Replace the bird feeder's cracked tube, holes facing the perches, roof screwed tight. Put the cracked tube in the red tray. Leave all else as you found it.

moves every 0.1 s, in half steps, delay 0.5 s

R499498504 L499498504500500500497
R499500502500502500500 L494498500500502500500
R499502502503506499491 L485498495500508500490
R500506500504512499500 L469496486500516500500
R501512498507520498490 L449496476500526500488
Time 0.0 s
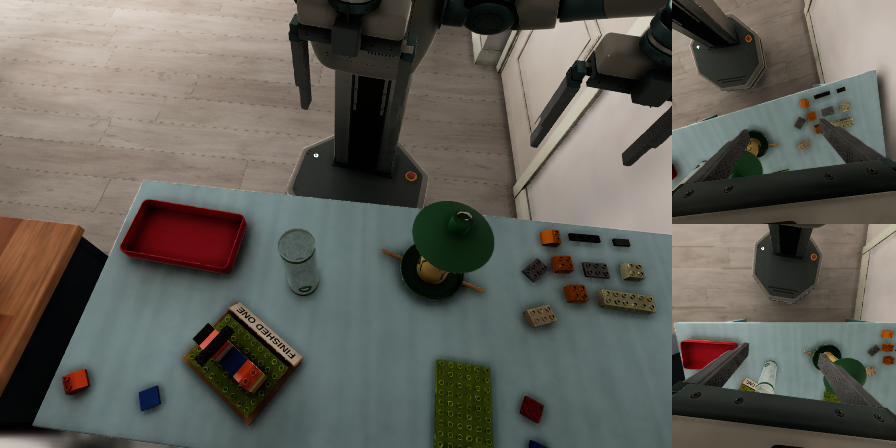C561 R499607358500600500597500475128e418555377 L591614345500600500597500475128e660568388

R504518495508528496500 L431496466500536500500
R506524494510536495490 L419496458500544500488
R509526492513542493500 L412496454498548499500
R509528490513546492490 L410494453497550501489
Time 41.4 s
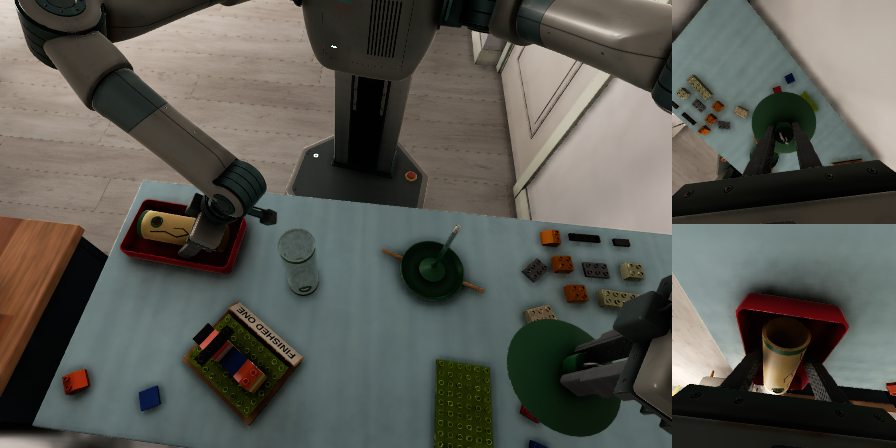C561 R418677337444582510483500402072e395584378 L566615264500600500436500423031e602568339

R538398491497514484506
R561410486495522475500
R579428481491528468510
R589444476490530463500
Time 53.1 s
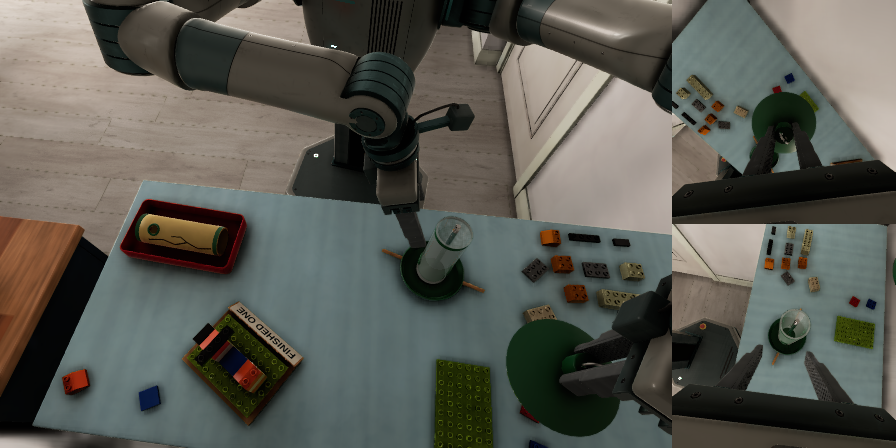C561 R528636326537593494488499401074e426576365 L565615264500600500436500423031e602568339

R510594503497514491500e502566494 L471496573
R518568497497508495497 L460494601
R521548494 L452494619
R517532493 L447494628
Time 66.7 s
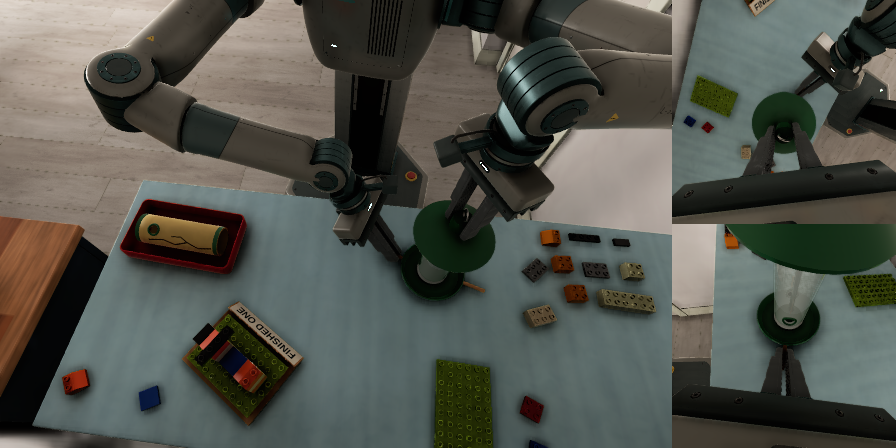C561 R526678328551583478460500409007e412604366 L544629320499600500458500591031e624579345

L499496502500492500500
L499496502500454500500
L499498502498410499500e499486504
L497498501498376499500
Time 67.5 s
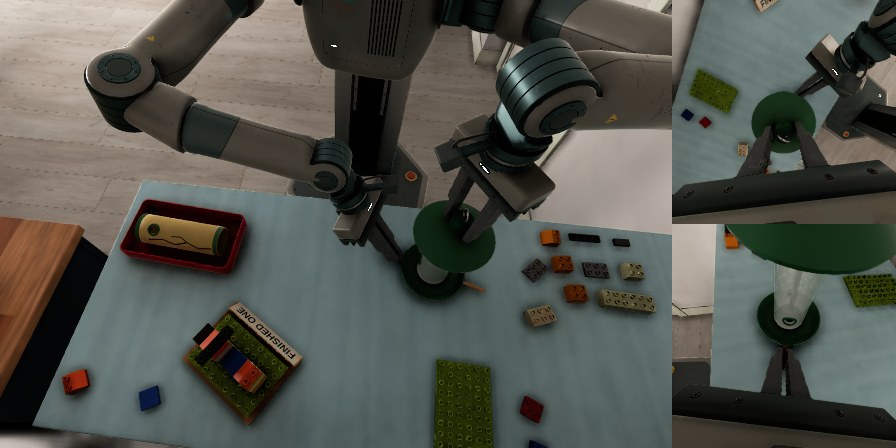C561 R526678328551583478460500409007e412604366 L544629320500600500446500584041e623579345

L499498504500358500500
L499496504500356500500e496474507
L499498502500356500500
L497496501500356500500e496474507
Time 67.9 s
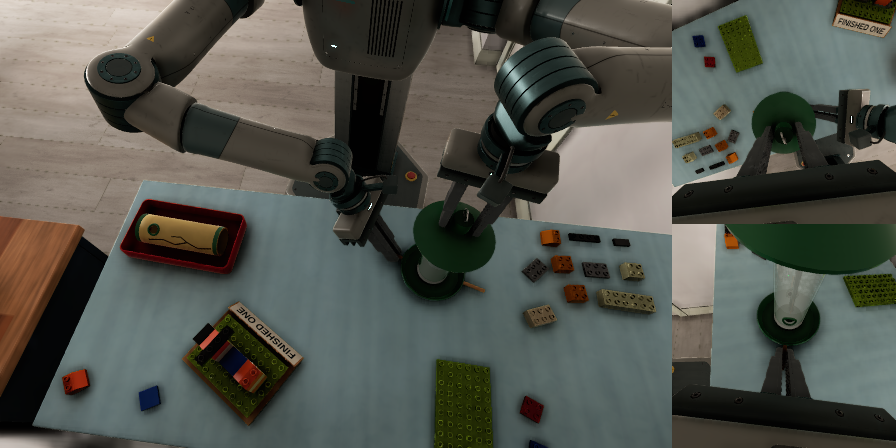C561 R526678328551583478460500409007e412604366 L544629320500600500402500522041e624575346

L499498502501358498500
L499498502501358498500
L499498504501358498500e494476506
L497498503500358500500
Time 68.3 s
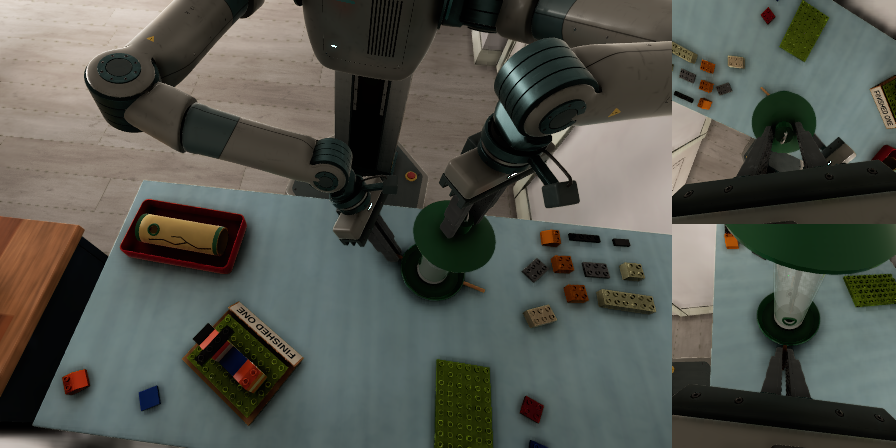C561 R526678328551583478460500409007e412604366 L544629320500600500418500443041e624572347

L497498503500358500500e495470511
L497498501500358500500
L499498502500356500500
L499496502500356500500e493472510
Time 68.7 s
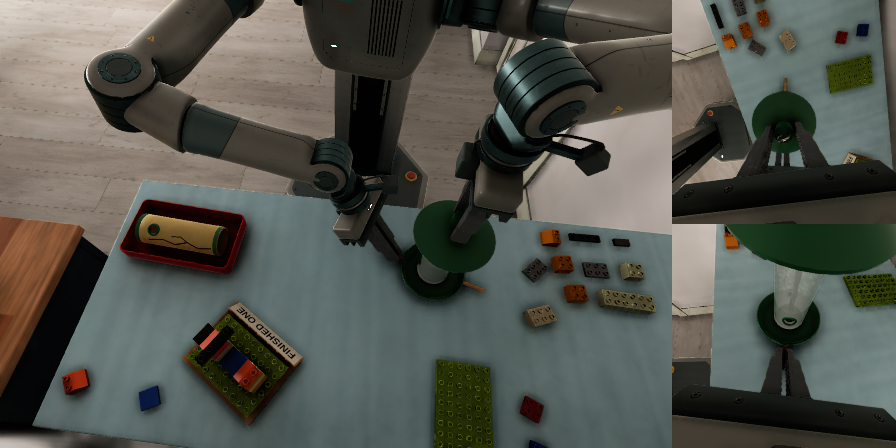C561 R526678328551583478460500409007e412604366 L544629320501600500487500401041e623568349

L499496504500358500500
L499496504501358498500
L497498503501358498500e488468511
L499498502500358500500
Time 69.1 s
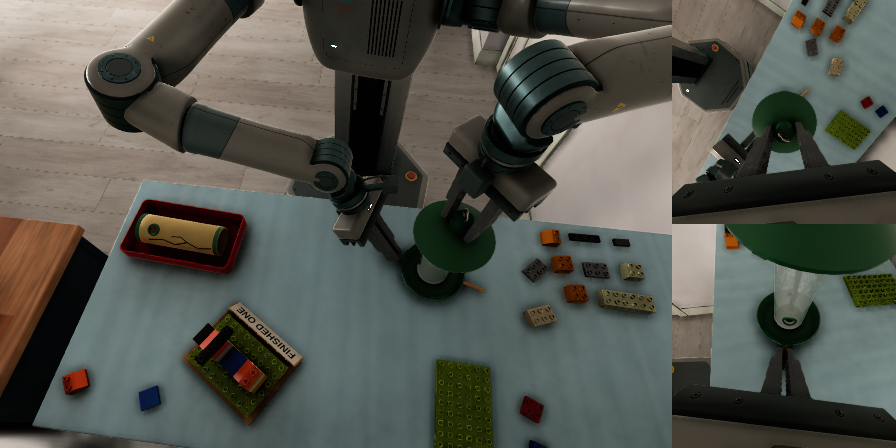C561 R526678328551583478460500409007e412604366 L544629320500600500564500423041e623563351

L497498501500358500500e487462515
L499498502500358500500
L497498501500356500500
L497498501500356500500e483464514
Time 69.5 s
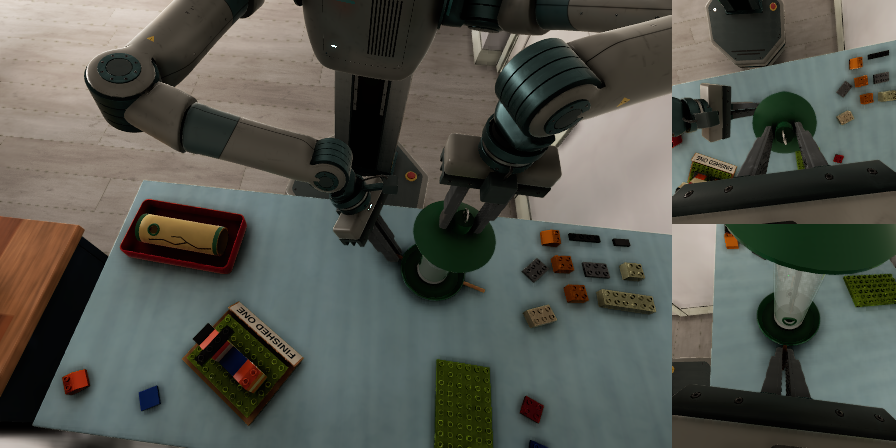C561 R526678328551583478460500409007e412604366 L544629320500600500599500485041e623559353

L499496502500364500500
L499496504500404500500
L499496502500448500500
hold
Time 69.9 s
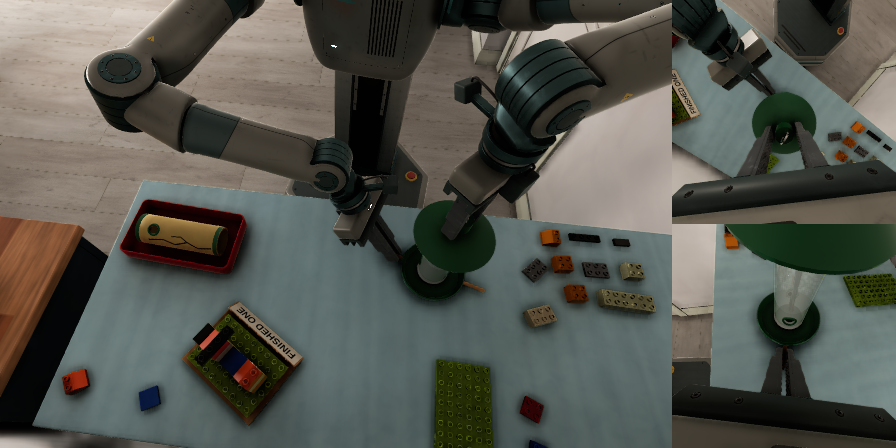C561 R526678328551583478460500409007e412604366 L544629320499600501571500570041e621552355

L499498502500496500460
hold
hold
hold
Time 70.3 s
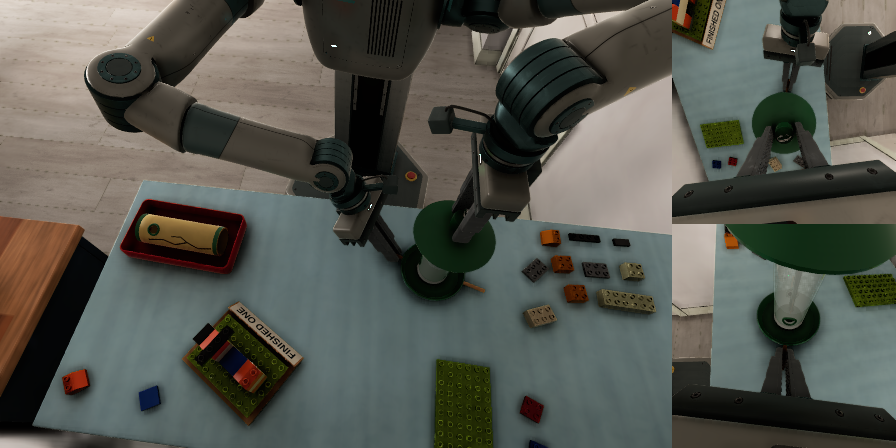C561 R526678328551583478460500409007e412604366 L544629320499600500509500600041e619547358

L497498503499508497500
L497498503498546499500
L497498503498592499500e505526485
L499500502500626500500
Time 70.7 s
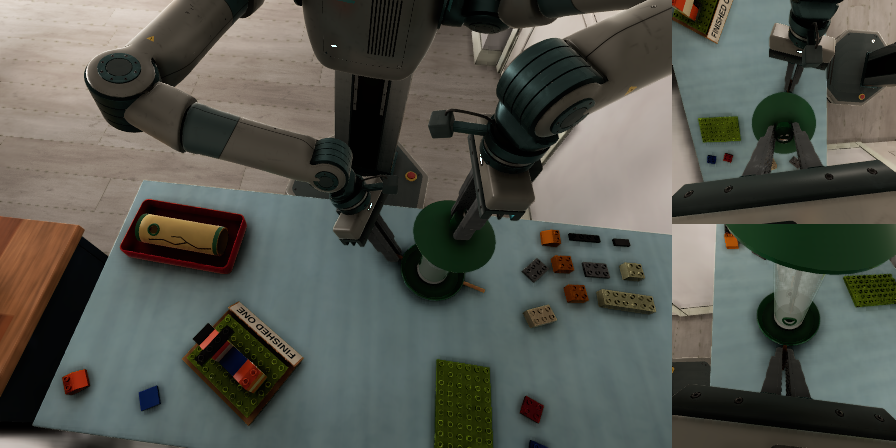C561 R526678328551583478460500409007e412604366 L544629320499600500505500600032e619546359

L499500502500638500500e508538480
L499500502499640502500
L499500502499642502500e508536482
L497500501499642502500
L497500501499642502500
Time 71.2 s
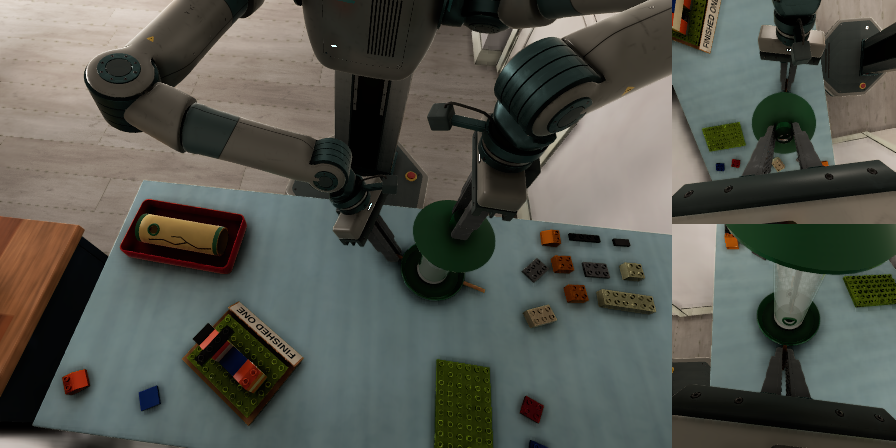C561 R526678328551583477460500409007e412604366 L544629320500600500526500597032e619548358

L497500501499642502500e505536483
L497500501499642502500
L497500501499642502500
L497500501499642502500e504532487
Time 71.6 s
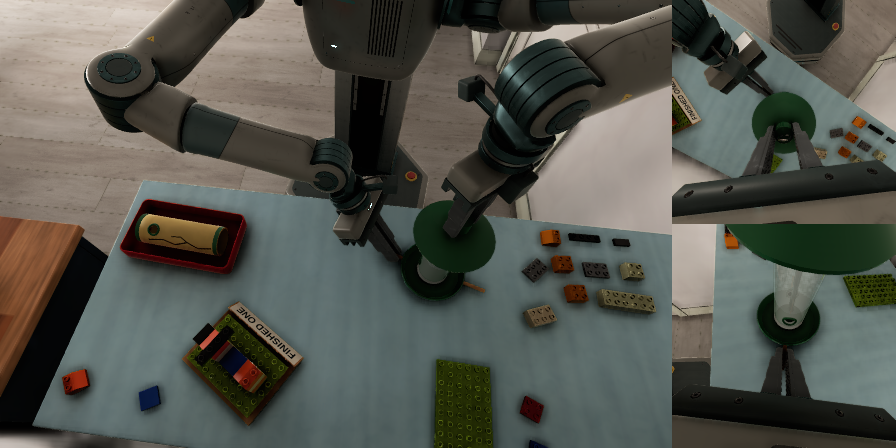C561 R526678328551583478460500409007e412604366 L544629320500600501582500557032e621554355

L497500503501642503500
L497500503501642503500e502528488
L497500503501642503500
L497500503502642501500e500528487
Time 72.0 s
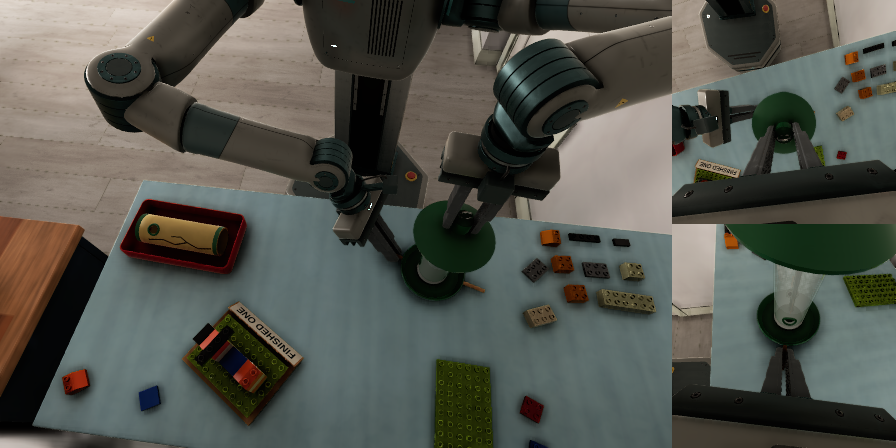C561 R526678328551583478459500409007e412604366 L544629320501600501595499468032e622559352

L497500503502644501500
L497500503502644501500e499526489
L497500503502644501500
L497500503502642501500
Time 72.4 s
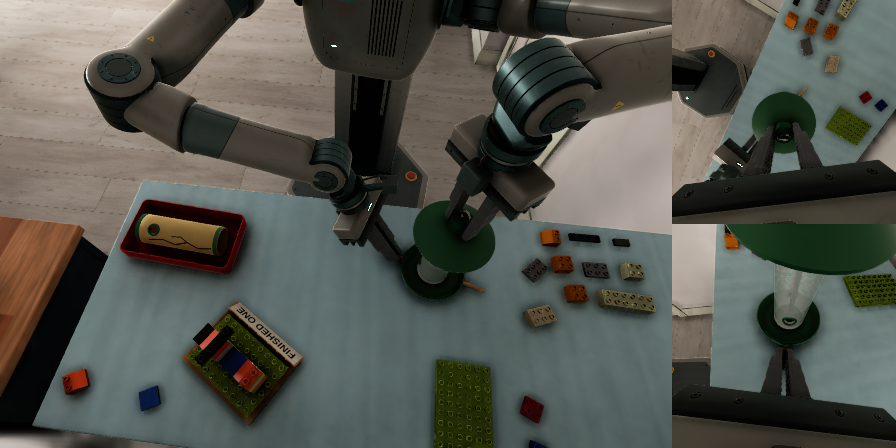C561 R526678328551583477459500409007e412604367 L544629320501600500550499413032e623564350

L497500503502642501500e497524489
L497500503502642501500
L499500504502642501500
L499500504500642500500e495528488
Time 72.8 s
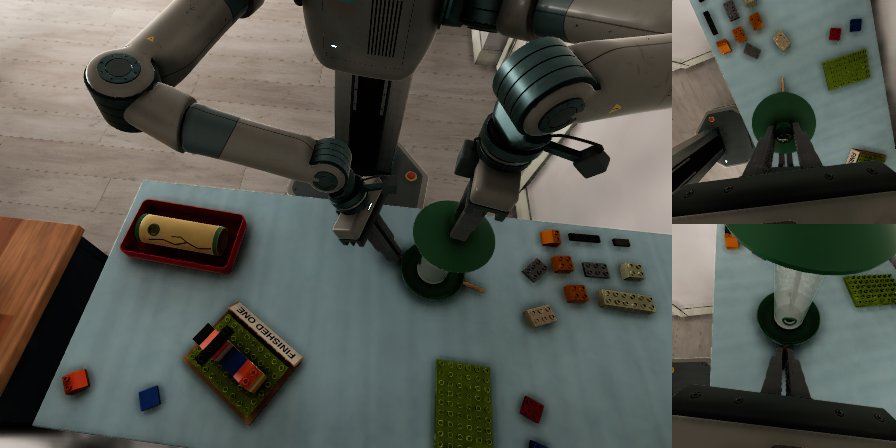C561 R526678328551583478460500409007e412604367 L544629320501600499470500405032e624569348

L499500504500642500500
L499500504500642500500e497524491
L499500504500642500500
L499500504500634500500e496518492
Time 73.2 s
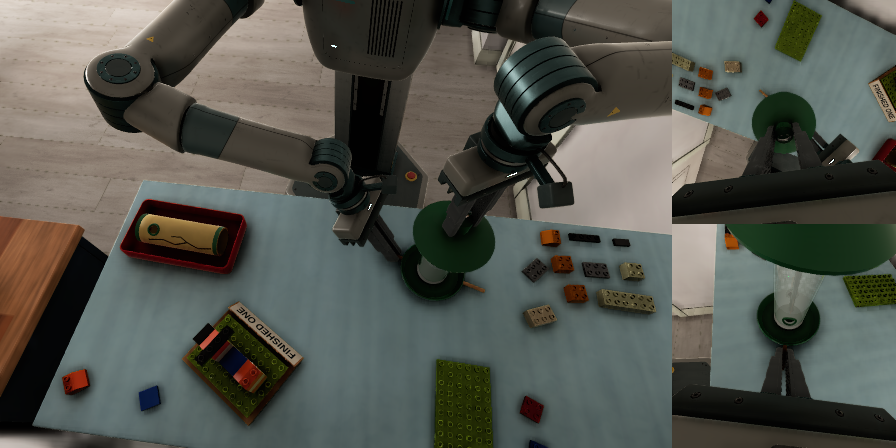C561 R526678328551583477460500409007e412604367 L544629320500600499405500468032e624573347

L499500504500596500500
L499500504500552500500
hold
hold
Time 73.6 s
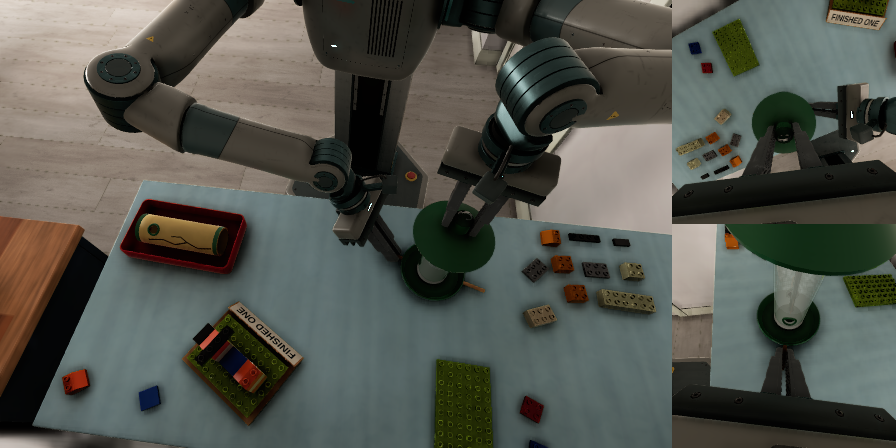C561 R526678328551583478460500409007e412604367 L544630320500600499412500548032e624577346

hold
hold
L499500502500500500510
L499500502500500500509
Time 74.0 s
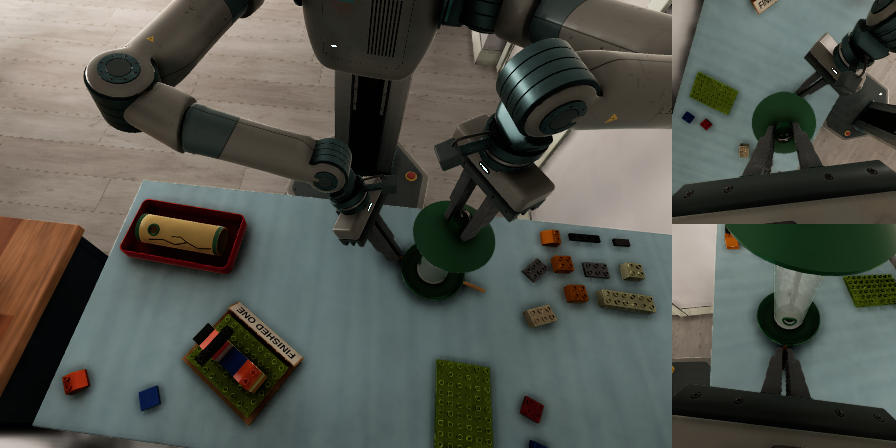C561 R526678328551583478460500408007e412604367 L544630320499600500454500589032e624579345

hold
hold
L497498501500474500500
L497498501500430500500
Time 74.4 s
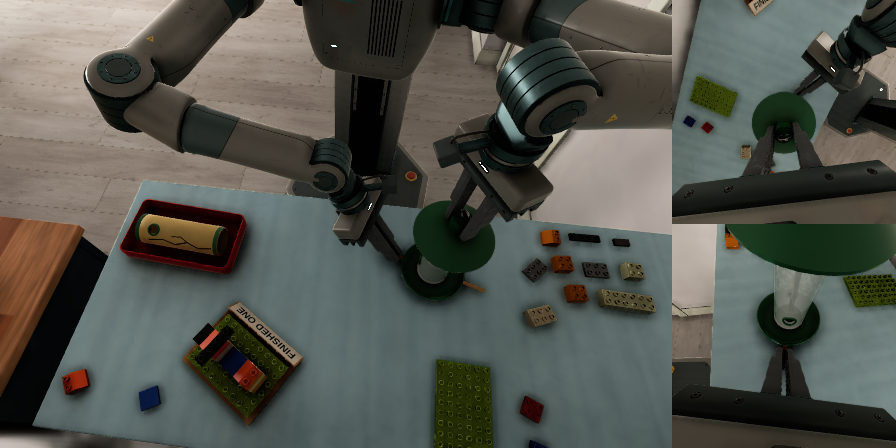C561 R526678328551583478460500408007e412604367 L544630320499600500458500591033e624579345

L497498503501390498500e497482503
L499496504501368498500
L499496504499360497500
L499496502498358499500e498478506
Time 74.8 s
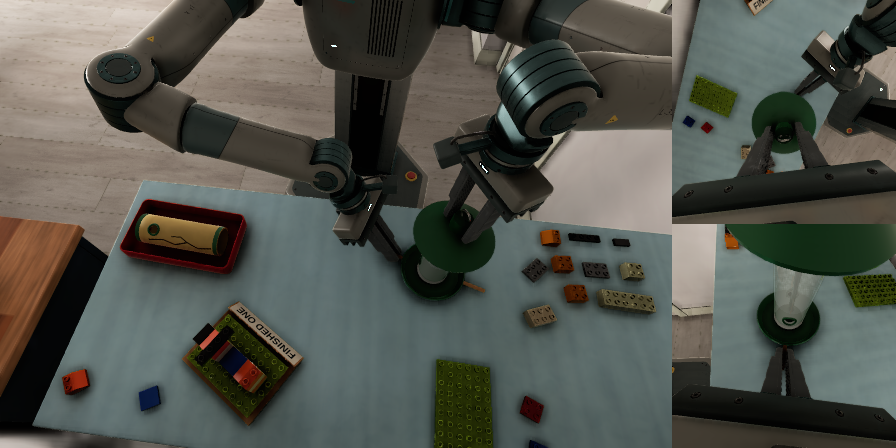C561 R526678328551583478460500409007e412604366 L544630320499600500457500590041e624580345

L499498502498358499500
L499498502500358500500e498474508
L499498504500358500500
L497498501500356500500
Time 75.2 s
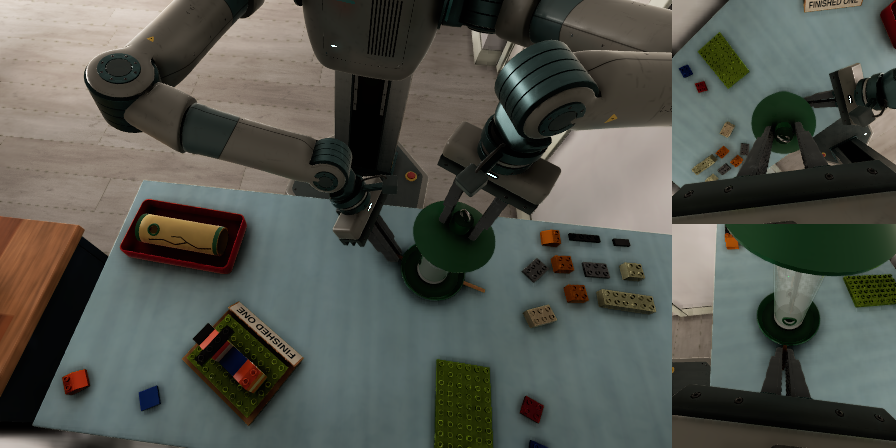C561 R526678328551583478460500409007e412604367 L544630320500600500414500550041e624577345

L497498501500356500500e494480505
L499498502500356500500
L499496504500358500500e496476507
L499496504500358500500
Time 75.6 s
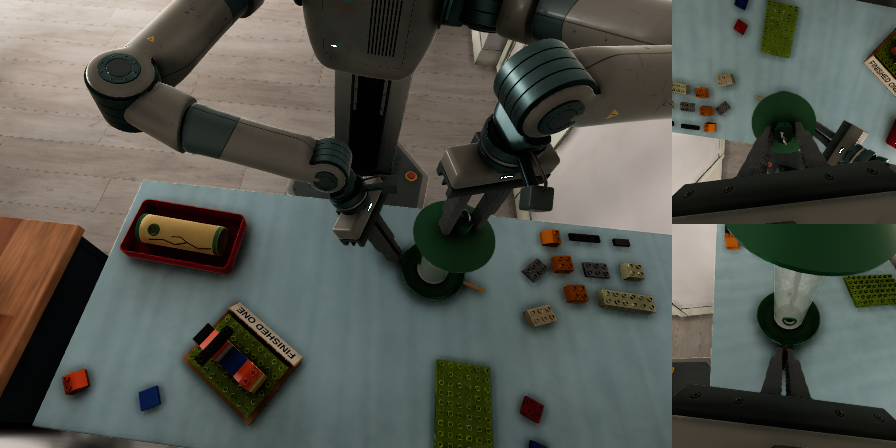C561 R526678328551583478460500409007e412604366 L544630320500600500404500471041e624574347

L499498504501358498500e493472508
L497498501501358498500
L497498501500358500500
L497498501500358500500e493472508
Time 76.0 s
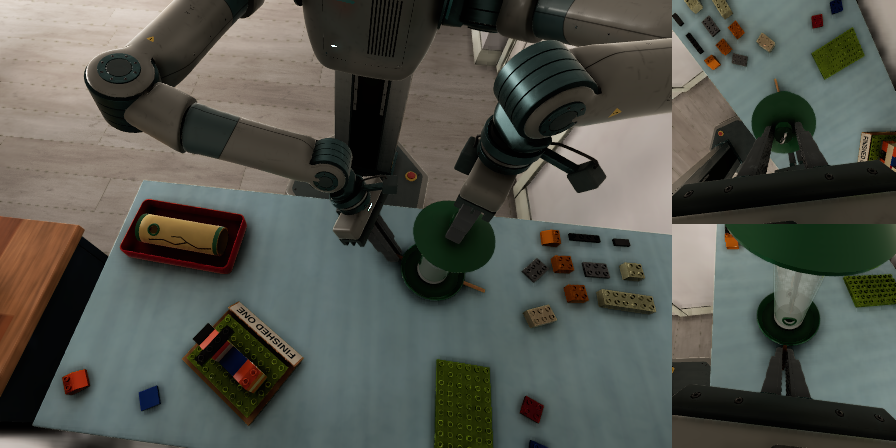C561 R526678328551583478460500409007e412604366 L544630320500600500457500409041e624570348

L499498502500356500500
L499496504500356500500
L497496503500358500500e493472510
L499498504500358500500
